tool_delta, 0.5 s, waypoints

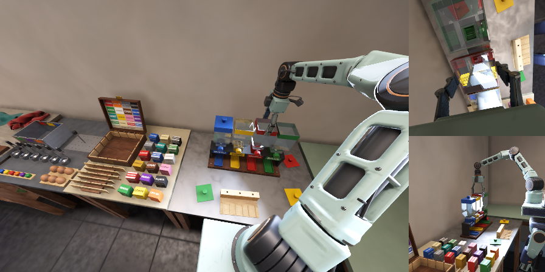R 323 490 521, 0 100 0, -15 0 -99, 93. Base. Camera 831, 0 74 68, 100 0 0

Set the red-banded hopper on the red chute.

R500501508500500499495 B500500500
